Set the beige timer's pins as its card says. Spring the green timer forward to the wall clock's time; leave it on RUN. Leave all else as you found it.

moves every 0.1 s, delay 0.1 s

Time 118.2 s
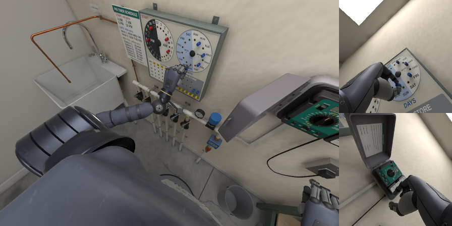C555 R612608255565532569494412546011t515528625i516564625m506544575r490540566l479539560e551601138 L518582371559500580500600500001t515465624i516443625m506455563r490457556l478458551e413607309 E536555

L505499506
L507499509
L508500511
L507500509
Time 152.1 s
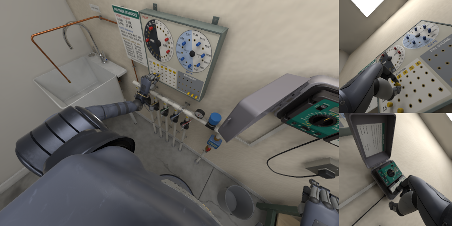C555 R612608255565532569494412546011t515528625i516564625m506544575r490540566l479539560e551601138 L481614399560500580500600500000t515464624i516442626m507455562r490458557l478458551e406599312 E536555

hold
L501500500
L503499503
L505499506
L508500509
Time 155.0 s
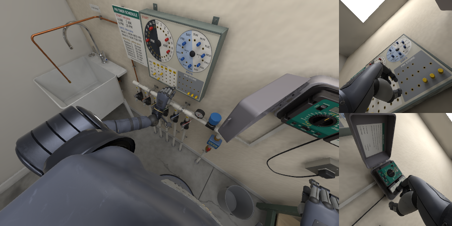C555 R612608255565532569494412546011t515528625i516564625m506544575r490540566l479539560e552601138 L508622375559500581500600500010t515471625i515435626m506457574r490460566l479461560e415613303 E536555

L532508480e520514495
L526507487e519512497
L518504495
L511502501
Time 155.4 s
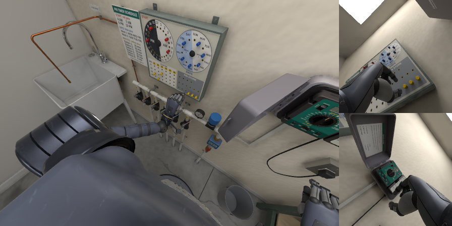C555 R612608255565532569495412546011t515528625i516564625m506544575r490540566l479539560e551601138 L522626367559500580500600500010t515471625i515435626m506457574r490460566l479461560e426620300 E536555

L506500503
hold
hold
hold
L502501505
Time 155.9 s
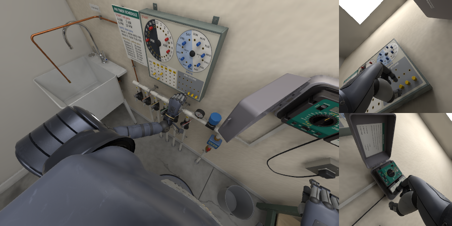C555 R612608255565532569495412546011t515528625i516564625m506544575r490540566l479539560e551601138 L523626368560500580500600500010t515471625i515435626m506457574r490460566l479461560e427620301 E536555

L506501510
L508500511
L507500509t500495500i500505500
L504500505i500506500
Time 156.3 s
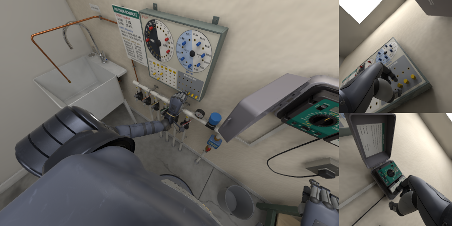C555 R612608255565532569494412546011t515528625i516564625m506544575r490540566l479539560e551601138 L525626371560500580500600500010t515471625i515435626m506457574r490460566l479461560e430621302 E536555

Lt500494500i501506500
L500500500t500495500i501506500
Lt500499500i500504500
Lt501495498i501506498l500500499
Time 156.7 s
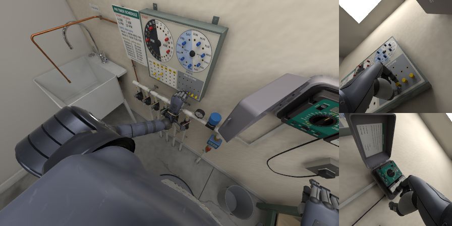C555 R612608255565532569494412546011t515528625i516564625m506544575r490540566l479539560e552601138 L526626373560500580500600500002t515466625i516441626m506457574r490460566l479461560e431621303 E536555

Lt501491496i501510496m500500497r500500497l500500498
Lt501487495i502512495l501500497
L497500497t501488496i502511496m500500497r500500497
L494500492m500500497r500500497l501499497
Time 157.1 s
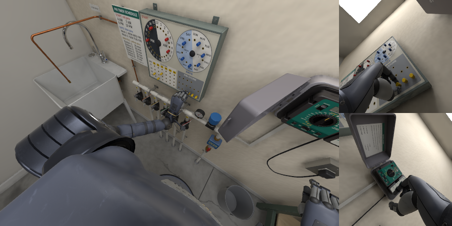C555 R612608255565532569494412546011t515528625i516564625m506544575r490540566l479539560e551601138 L526626373560500580500600500000t515465624i516443626m506457572r490460564l479461558e431621303 E536555

L490500487t501489497m500500497r500500497
L486500484m500500497r500500497l500500498
L478499487m500500497r500500497l500500498
L470497495501500500500
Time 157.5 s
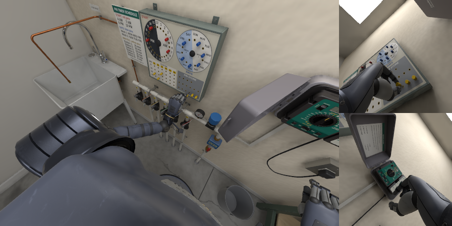C555 R612608255565532569495412546011t515528625i516564625m506544575r490540566l479539560e551601138 L521626367560500580500600500000t515465624i516443626m506456568r491460560l479460554e424619299 E536555

L465495510m500500497r500499498l500499498e474483506
L462494523e476480512
L460494530e479479512
L460495531m500499498r499499499l500499499e481480511
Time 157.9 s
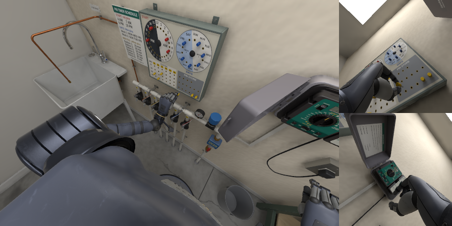C555 R612608255565532569494412546011t515528625i516564625m506544575r490540566l479539560e552601138 L508624371560500580500600501000t515465624i516443626m506456565r491459558l479460552e415614302 E536555

L460494530e483481510
L463494529e486482510
L472494529r500498499
L482495528500499500500
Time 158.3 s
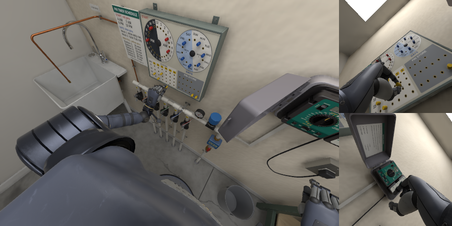C555 R612608255565532569494412546011t515528625i516564625m506544575r490540566l479539560e552601138 L490622384560500580500600500001t515465624i516443626m506455563r490459557l478459551e408605306 E536555

L494498521
L502499513
L504500505
hold
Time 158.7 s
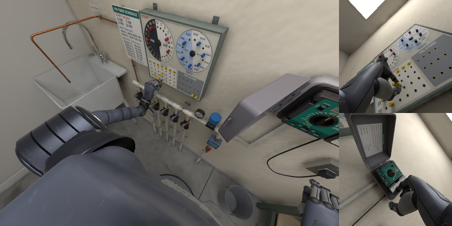C556 R612608255565532569494412547011t515528625i516564625m506544575r490540566l479539560e551601138 L486620393559500580500600500001t515465624i516443626m506455563r490457556l478459551e409604310 E536555

hold
L500500500
hold
L501500501
L502500502
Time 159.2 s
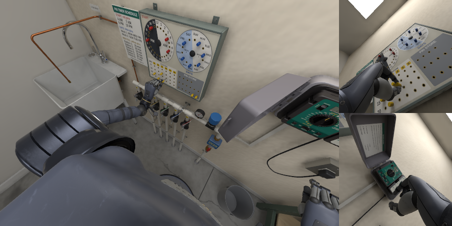C555 R612608255565532569494412546011t515528625i516564625m506544575r490540566l479539560e551601138 L487620394559500581500600500001t515465624i516443626m506455563r490457556l478459551e410604310 E536555

L503499504
L505499506
L507500510
L508500512
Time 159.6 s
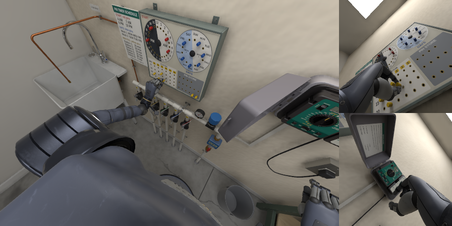C555 R612608255565532569494412546011t515528625i516564625m506544575r490540566l479539560e551601138 L488620395559500581500600500001t515465624i516443626m506455563r490457556l478459551e411605311 E536555

L507500509
L504500505t502492497i501508497
L502500503t500497499i500503499
Lt500501500i500499500
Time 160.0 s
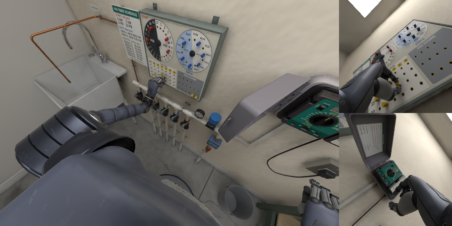C555 R612608255565532569495412547011t515528625i516564625m506544575r490540566l479539560e551601138 L491620399559500581500600500001t515465624i516443625m506455563r490457556l478459551e415606313 E536555

Lt500502500i500498500
Lt500503500i500497500
L501500501t500504500i500496500
Li499495500m500501505r500502504l500501501
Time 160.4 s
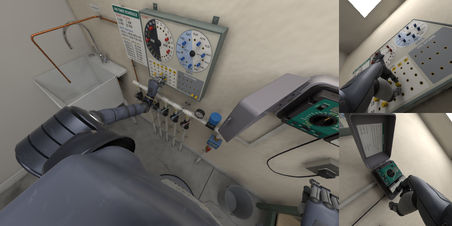C556 R612608255565532569495412547011t515528625i516564625m506544575r490540566l479539560e551601138 L491620400559500581500600500006t515468624i516440625m506455563r490457556l478459551e415606313 E536555

Lm500501504r500501503l500502505
L499500498t500501500i499497500m500501507r500502507l500501504
L493500491i500499500m500500505
L489500482m500499504r500500504l501500502
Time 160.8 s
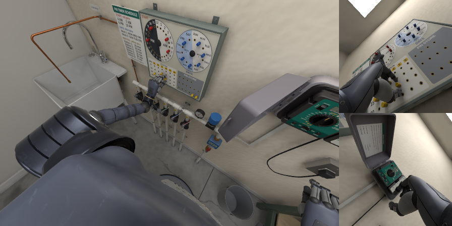C555 R612608255565532569495412546011t515528625i516564625m506544575r490540566l479539560e551601138 L490620399559500581500600500010t515471624i515435625m506457569r490459562l478460555e414606312 E536555

L496501474m500500502r500500502
L509502470m500500502r500500502l500500502
L526504468m500500502l500500502e503509490
L538506468m500500502e512515491
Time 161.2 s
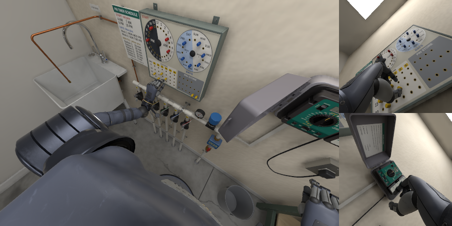C555 R612608255565532569494412546011t515528625i516564625m506544575r490540566l479539560e552601138 L492621388559500581500600500010t515471624i515435626m507457573r490460565l478460557e411607307 E536555

L543506469e517519490
L543506469l500500501e520520489
L542505468e522520488
L541505468e523519488
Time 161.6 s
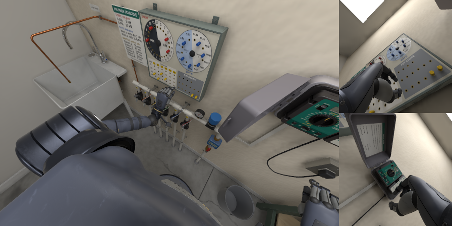C555 R612608255565532569495412547011t515528625i516564625m506544575r490540566l479539560e551601138 L510624374559500581500600500010t515471624i515435626m507457574r490460566l478460559e419616302 E536555

L538505473
L534504481l501501500
L524503492
L514502501
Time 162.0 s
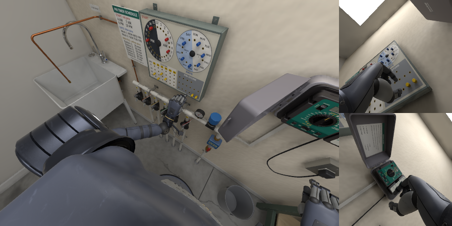C555 R612608255565532569495412546011t515528625i516564625m506544575r490540566l479539560e551601138 L526626364559500581500600500010t515471624i515435626m507457574r490460566l479461559e429622298 E536555

L507500503
hold
hold
hold
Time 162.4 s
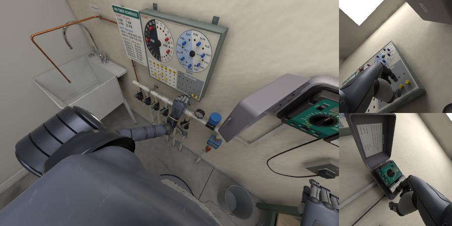C555 R612608255565532569494412546011t515528625i516564625m506544575r490540566l479539560e551601138 L529626364559500581500600501010t515471624i515435626m507457574r490460566l479461559e431623299 E536555

L503500504
L506500509
L507500510
L506500509t500496500i500505500
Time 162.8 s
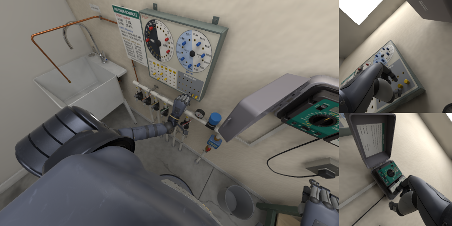C555 R612608255565532569494412546011t515528625i516564625m506544575r490540566l479539560e551601138 L531626367559500581500600500010t515471624i515435626m507457574r490460566l479461559e433623300 E536555

L504500505
L502500502t500496500i500506500
Lt500496500i501506500
Lt500496500i501506500
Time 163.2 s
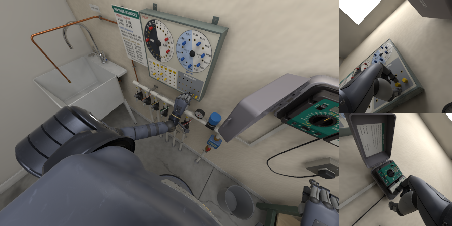C555 R612608255565532569494412546011t515528625i516564625m506544575r490540566l479539560e551601138 L532626369559500581500600500003t515466624i516441626m507457574r490460566l479461559e435623301 E536555

Lt500500499i500502499
Lt501496499i501506498m500500499
L500500500t501491497i502510496m500500497r500500497l500500498
L497500497t501488497i502512496
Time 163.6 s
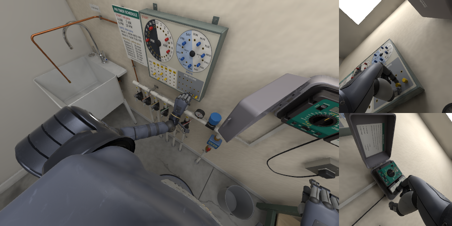C555 R612608255565532569494412546011t515528625i516564625m506544575r490540566l479539560e551601138 L532626369559500581500600500001t515466624i516443626m507456573r490460565l479461559e435623301 E536555

L494500492m500500497r500500497l501500497
L490500487m500500497r500500497
L486499484m500500497r500500497l501499497
L479500487m500500497r500500497e478493496
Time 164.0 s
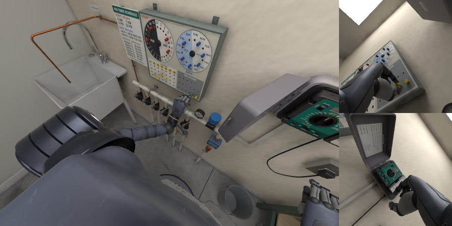C555 R612608255565532569495412546011t515528625i516564625m506544575r490540566l479539560e551601138 L528626364559500581500600500001t515465624i516443626m507456569r490460561l479461555e430623298 E536555

L472500495
L465501510m500500497r500499497l500500498
L462501523
L460501529m500500497l500499498
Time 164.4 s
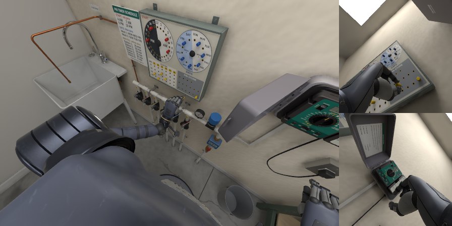C555 R612608255565532569494412546011t515528625i516564625m506544575r490540566l479539560e552601138 L515626365559500581500600500001t515465624i516443626m507456566r491459558l479460553e422619299 E536555

L461501530
L461501530499500500500m500499498r499499499l500499499
L463501529e487484512
L473501528e495488513
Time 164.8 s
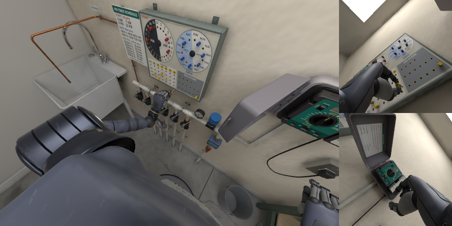C555 R612608255565532569494412546011t515528625i516564625m506544575r490540566l479539560e552601138 L496627380560500580500600500001t515465624i516443626m507455563r490458557l479459551e412610304 E536555

L485501527t501489496r500499499l500499499
L495500521
L502500513
L504500505
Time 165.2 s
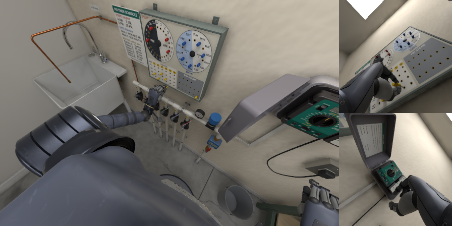C556 R612608255565532569494412547011t515528625i516564625m506544575r490540566l479539560e551601138 L492627389560500580500600500001t515465624i516443626m507455563r490458556l478458551e414609308 E536555

hold
hold
hold
L500499501
L501498503
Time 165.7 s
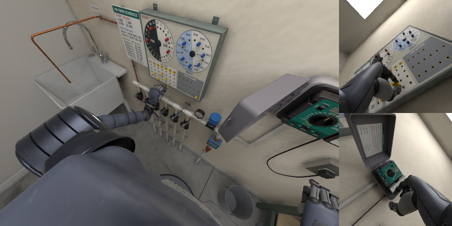C555 R612608255565532569494412546011t515528625i516564625m506544575r490540566l479539560e552601138 L493627389559500580500600500001t515465624i516443626m507455563r490457556l478458551e414609308 E536555

L503498505
L505500506
L507501509
L509500511
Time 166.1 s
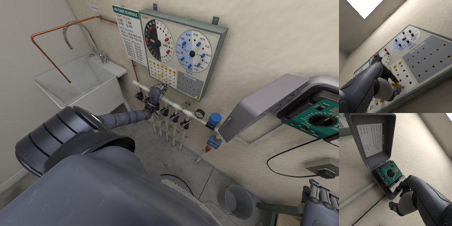C555 R612608255565532569494412546011t515528625i516564625m506544575r490540566l479539560e552601138 L494627391559500580500600500001t515465624i516443626m507455563r490457556l478458550e417610310 E536555

L507500509
L504500506t501492498i501509497
L502500503t500497499i500503499
Lt500501500i500499500
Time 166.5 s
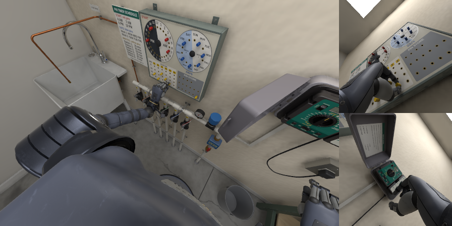C555 R612608255565532569495412547011t515528625i516564625m506544575r490540566l479539560e551601138 L497627395560500580500600500001t515465624i516443626m507455563r490457556l478458551e419610311 E536555

L501500502t500502500i500498500
Lt500503500i500497500
Lt500504500i499496500
Lt500504500i499494500m500502503r500500503l500502504
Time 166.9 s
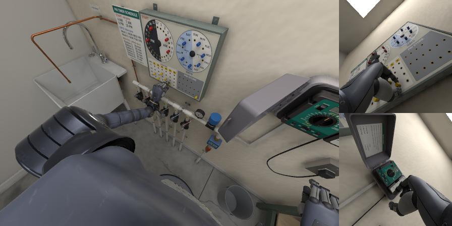C555 R612608255565532569495412546011t515528625i516564625m506544575r490540566l479539560e551601138 L497627395559500580500600500005t515468624i516441626m507455563r490457556l478458550e420611311 E536555

Lt500502500i499494500m500503505r500501503l500501503
Li500497500m500501507r500502507l501502505
Lr500501504l500501503
L499500498i500501500m500500503
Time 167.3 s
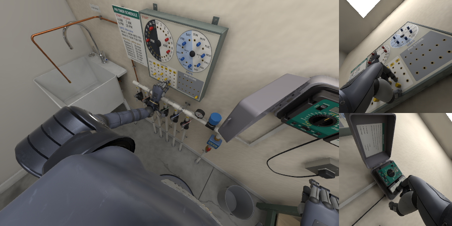C555 R612608255565532569494412546011t515528625i516564625m506544575r490540566l479539560e552601138 L497627395559500580500600500010t515471624i515434626m507457569r490459561l479460555e420611311 E536555

L494500491m499500502r500500502l500500502
L489500482m499500502
L495500474m500500502r500500502l501500502
L508499470m500499502r500500502
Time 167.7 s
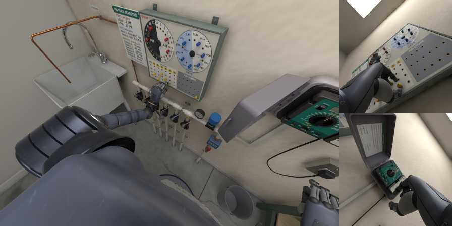C556 R612608255565532569495412547011t515528625i516564625m506544575r490540566l479539560e551601138 L495627391559501580500600499010t515471624i515435626m506458572r490459564l478461557e416610309 E536555

L525499469l500500501
L537499469m500499501l500500501e511513492
L542499469
L542499469m500500501
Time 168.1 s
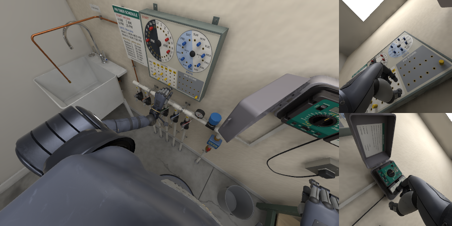C555 R612608255565532569494412546011t515528625i516564625m506544575r490540566l479539560e551601138 L506626376559500581500600499010t515471624i515435626m506457574r490459565l478461559e418615303 E536555

L542499468
L540499470
L537499475
L532499482e521510496
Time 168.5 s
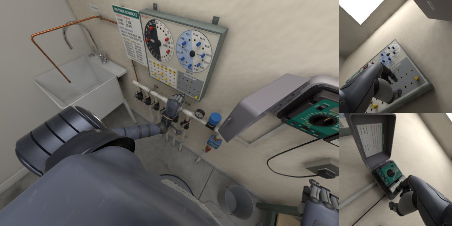C555 R612608255565532569494412546011t515528625i516564625m506544575r490540566l479539560e551601138 L524626363559500581500600500010t515471624i515435626m506457574r490459565l478461559e428622297 E536555

L523500492
L514501500
L506500503
hold
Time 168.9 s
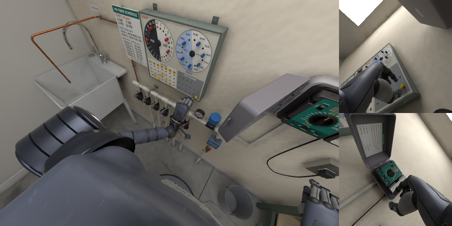C555 R612608255565532569495412546011t515528625i516564625m506544575r490540566l479539560e551601138 L533626360559500581500600500010t515471624i515435626m506457574r490459565l478461559e434624297 E536555

hold
L500500500
L501500501
L504500505
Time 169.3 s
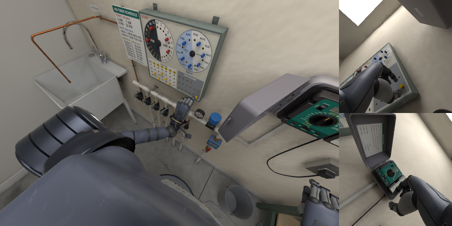C555 R612608255565532569494412546011t515528625i516564625m506544575r490540566l479539560e551601138 L534626361559500580500600500010t515471624i515435626m506457574r490459565l478461559e434624298 E536555

L507500509501500500500
L508500510
L507500508t500497500i500505500
L504500505t500496500
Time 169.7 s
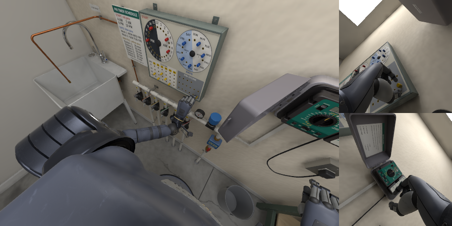C555 R612608255565532569495412547011t515528625i516564625m506544575r490540566l479539560e551601138 L537626364559500580500600501009t515471624i515436626m506457574r490459566l478461559e438624300 E536555

L501500502t500496500i501506500
L500500501t500497500i501506500
Lt500497500i501506500
Lt500501500i500502499
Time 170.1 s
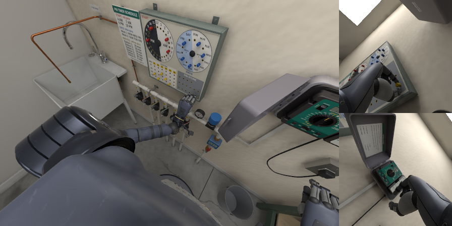C555 R612608255565532569494412546011t515528625i516564625m506544575r490540566l479539560e552601138 L537626365559500580500600501003t515467624i516442626m506457574r490459566l478461559e438624300 E536555

Lt500497499i500506498m500500499
L500500500t501492497i502509496m500500497r500500498l501500498
L497500496t501488497i502511496r500500497
L494500492t501489497m500500497l501500497
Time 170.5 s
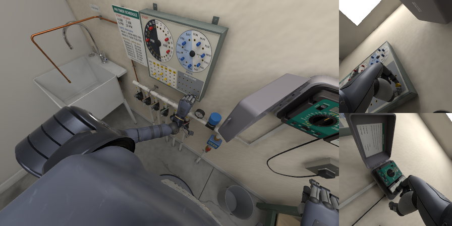C555 R612608255565532569495412546011t515528625i516564625m506544575r490540566l479539560e551601138 L537626365559500580500600500001t515467624i516444625m506457572r490459564l479461558e438624300 E536555

L490500487m500500497r500500497
L486499484m500500497r500500497l500500498
L479496487m500500497r500500497l500500498
L472491495
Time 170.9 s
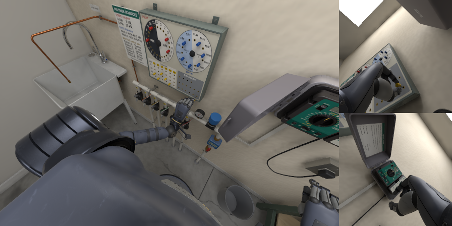C555 R612608255565532569495412546011t515528625i516564625m506544575r490540566l479539560e551601138 L532625359559500580500600500001t515466624i516444625m506456569r490459561l479461555e433624297 E536555

L466486509m500500497r500499497l500499498e468484506
L463482521e468479513
L462480528m500500497r500499498l500499498
L462479529
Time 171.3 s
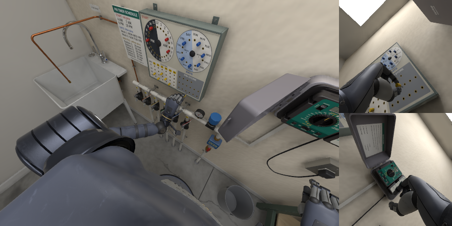C555 R612608255565532569494412546011t515528625i516564625m506544575r490540566l479539560e552601138 L517619364560500580500600500001t515466624i516444625m507456566r490459558l479460553e420618298 E536555

L463479528m500499498r499499498l500499498
L465480527
L474483527
L484487527
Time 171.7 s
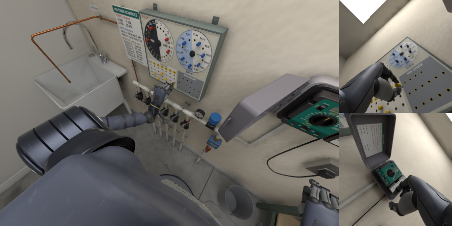C555 R612608255565532569494412546011t515528625i516564625m506544575r490540566l479539560e552601138 L501610377560500580500600500002t515466624i516444625m507455564r490458556l478459551e408607303 E536555

L495493522e501494511
L503497514e505499509
L504499506
hold
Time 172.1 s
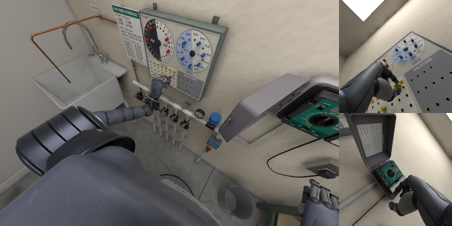C556 R612608255565532569495412547011t515528625i516564625m506544575r490540566l479539560e551601138 L499607385560500580500600500002t515466624i516444625m507455563r490458556l478459551e408604308 E536555

hold
hold
L500501501
L501501502
